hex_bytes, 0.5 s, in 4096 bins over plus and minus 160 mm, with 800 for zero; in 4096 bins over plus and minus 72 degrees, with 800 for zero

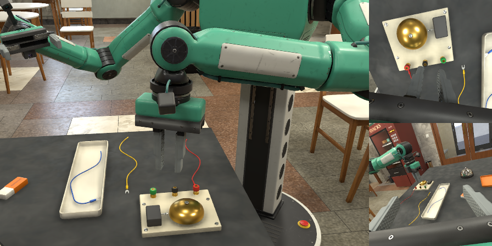R -367 183 888, 54 7 -84, -84 13 -53, 110. L -24 319 570, -3 100 -2, -97 -3 22, 24. Camera 396, 0 39 92, 100 -1 0

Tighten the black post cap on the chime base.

8008008008008008000007DD7A28698157E47C8C92
